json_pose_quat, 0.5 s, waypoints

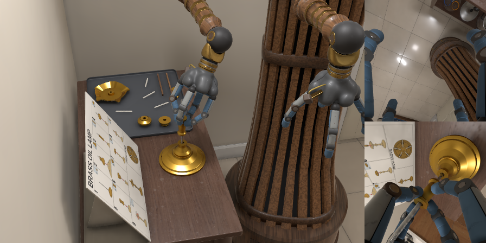R 429 -436 177, 47 -34 -82, 33 92 -19, 15, tips 0 -19 178, 29 0 177, -4 16 176, -29 0 177. L 533 -13 289, 0 0 -100, 0 -100 0, 195, tips 0 110 179, 110 0 179, 0 -110 179, -110 0 179. Base. Camera 1589 -261 1134, -76 -12 -63, -15 99 0
{"right": {"position": [0.429, -0.436, 0.177], "rotation": [0.268, 0.136, 0.943, -0.141], "gripper": 0.015, "thumb": [0.000, -0.019, 0.178], "index": [0.029, 0.000, 0.177], "middle": [-0.004, 0.016, 0.176], "ring": [-0.029, 0.000, 0.177]}, "left": {"position": [0.533, -0.013, 0.289], "rotation": [0.001, -1.000, 0.000, 0.001], "gripper": 0.195, "thumb": [0.000, 0.110, 0.179], "index": [0.110, 0.000, 0.179], "middle": [0.000, -0.110, 0.179], "ring": [-0.110, 0.000, 0.179]}, "base": [0.000, 0.000, 0.000]}

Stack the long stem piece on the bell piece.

{"right": {"position": [0.428, -0.436, 0.136], "rotation": [0.268, 0.137, 0.943, -0.143], "gripper": 0.000, "thumb": [0.000, -0.009, 0.172], "middle": [0.000, 0.002, 0.168]}, "left": {"rotation": [0.001, -1.000, 0.000, 0.000]}}
